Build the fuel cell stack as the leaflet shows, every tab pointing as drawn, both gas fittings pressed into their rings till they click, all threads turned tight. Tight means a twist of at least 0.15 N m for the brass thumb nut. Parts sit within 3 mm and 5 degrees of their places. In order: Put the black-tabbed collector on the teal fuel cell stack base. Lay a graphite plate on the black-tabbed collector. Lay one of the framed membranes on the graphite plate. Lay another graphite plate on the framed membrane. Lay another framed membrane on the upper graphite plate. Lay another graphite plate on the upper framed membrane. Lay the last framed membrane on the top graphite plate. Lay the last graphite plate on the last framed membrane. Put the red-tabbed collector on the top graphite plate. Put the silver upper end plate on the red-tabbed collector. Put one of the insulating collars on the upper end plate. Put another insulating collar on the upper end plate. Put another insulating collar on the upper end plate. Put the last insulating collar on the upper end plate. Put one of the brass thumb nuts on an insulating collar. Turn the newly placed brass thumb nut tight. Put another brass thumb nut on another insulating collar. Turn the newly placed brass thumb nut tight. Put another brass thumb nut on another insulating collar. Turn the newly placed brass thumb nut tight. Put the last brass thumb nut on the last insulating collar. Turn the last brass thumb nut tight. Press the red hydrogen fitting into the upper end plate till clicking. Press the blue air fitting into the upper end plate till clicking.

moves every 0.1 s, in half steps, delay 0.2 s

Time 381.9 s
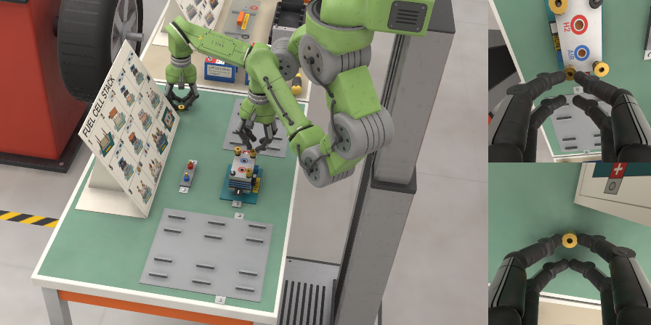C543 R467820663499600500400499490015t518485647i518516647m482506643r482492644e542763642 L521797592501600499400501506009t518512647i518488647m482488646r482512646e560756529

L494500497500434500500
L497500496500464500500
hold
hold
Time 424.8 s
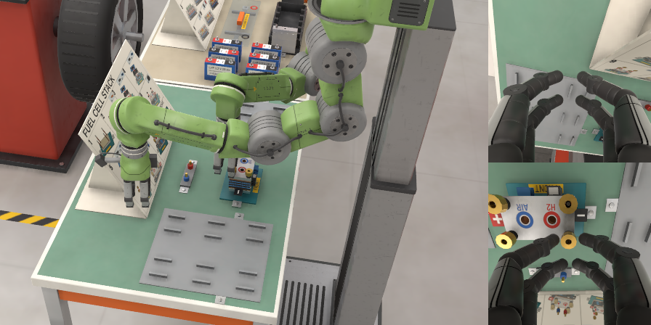C543 R502801569500600500507501400023t518480647i518519646m482512644r482487644e557758620 L450791531501600500496500600017t518517647i518484647m482484647r482516647e525744535

R514500486500384500500m500503501
R517498490500384500500m500502501
R517498494500382500500
R520500497498382500500r500499500
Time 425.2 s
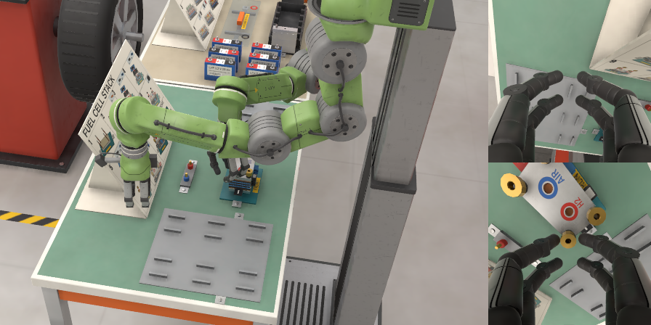C543 R504801565500600500578500437023t518481646i518520647m482518646r482482646e557755619 L450791531501600500496500600017t518517647i518484647m482484647r482516647e525744535

R520500499498388500500t500502501i500497500m500498500r500502500
R519500503500408500500t500504500i500495500m500495500r500505500
R513498504500432502500t500504500
R508498503500462500500t500501500i500498500m500499500r500501500
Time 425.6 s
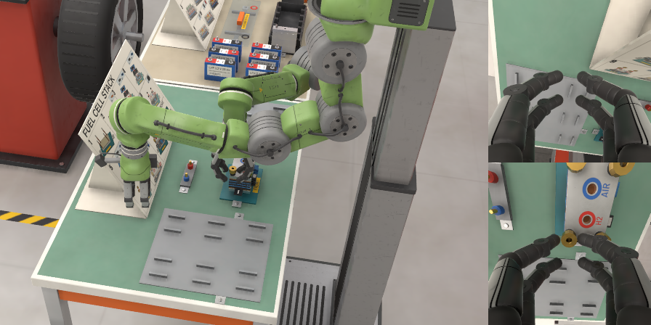C543 R508801565501600500599499512019t518482647i518517647m482518647r482482646e559753620 L450791531501600500496500600017t518517647i518484647m482484647r482516647e525744535

R504498501498486500500t500507497i500491496m500492497r500507497
Rt500513495i500482492m500484493r500515493
Rt500516493i500477489m500480490r500520490
R502500500500504500500m500487493r500514493
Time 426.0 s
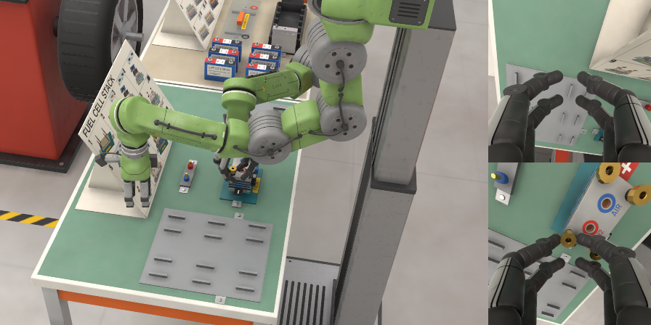C543 R509801565500600499594500535015t518483646i518515647m482511645r482488645e560753621 L450791531501600500496500600017t518517647i518484647m482484647r482516647e525744535

R498498500502522500500t500517493i500477489m500488494r500513494
R494498499502548500500
R488498500500580500500
R484498502500602502500
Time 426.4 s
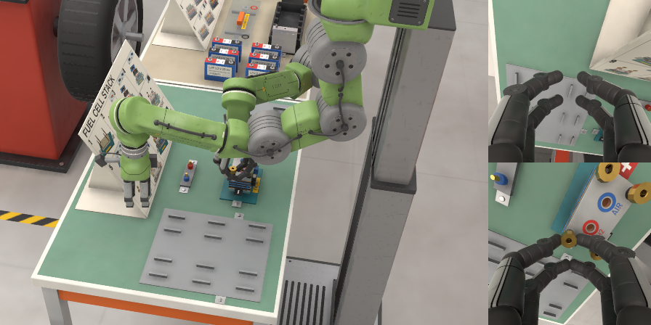C543 R508801565500600500597500525014t518484646i518514646m482505642r482494642e559753620 L450791531501600500496500600017t518517647i518484647m482484647r482516647e525744535

R485498506500612500500
R485500508500616500500
R488500512502616500500
R490498516502616500500t501515494i500477490m500489495r500511495
